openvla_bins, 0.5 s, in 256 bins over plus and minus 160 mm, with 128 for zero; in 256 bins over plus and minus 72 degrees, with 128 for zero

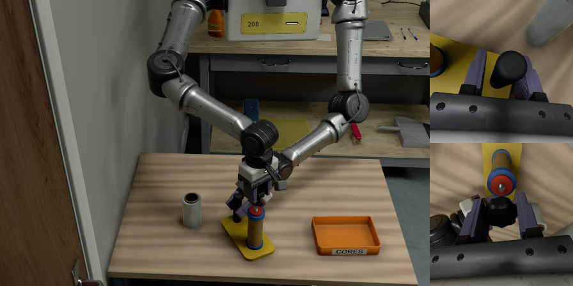R 113 130 1419, 1 82 57, -78 37 -51, 38. L 63 193 1579, -70 70 -10, -57 -48 67, 38. Base. Camera 2004, -1 -81 -58

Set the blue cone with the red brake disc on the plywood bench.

151 67 69 111 154 129 85 131 124 128 128 128 128 169 128 128 128
